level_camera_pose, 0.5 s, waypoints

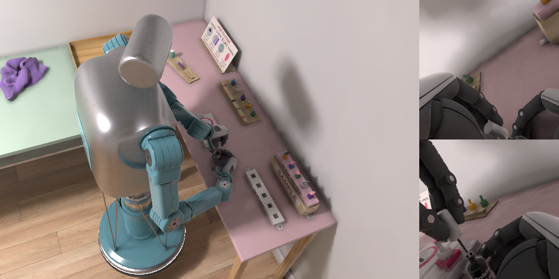R 161 1396 949, -49 38 79, 85 0 53, 20, tips 16 28 124, 25 62 126, 6 62 125. L 152 1317 949, 6 100 5, -72 7 -69, 6, tips 15 -36 124, 24 -58 125, 6 -57 125. Base. Camera 2213, 7 80 59, 100 -9 0
R540849487451538579585500553020t500500500i500500500m500500500 L538829487506600505428507431006t500500500i500500500m500500500 B500500500

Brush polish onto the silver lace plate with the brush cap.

R540849487451538579585500553006t503520494i498489496m499491496 L538832488505600504427507432000t503486495i498511496m500504498
